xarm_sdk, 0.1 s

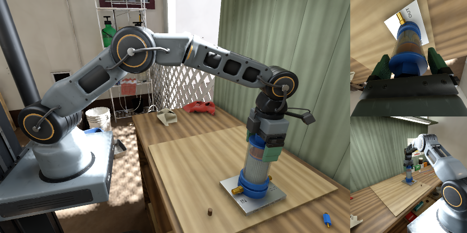R 626 -158 191, 1 1 -100, -12 -99 -1, 83. Base. Camera 293 -525 497, 20 88 -43, 97 -22 -1
arm.set_servo_cartesian([626.3, -157.9, 191.3, -179.2, -0.2, -6.9])
arm.set_gripper_position(749)
base.move(0.0, 0.0, 0.0)

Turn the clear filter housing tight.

arm.set_servo_cartesian([626.7, -157.9, 191.1, -179.2, -0.2, 20.1])
base.move(0.2, 0.0, 0.0)
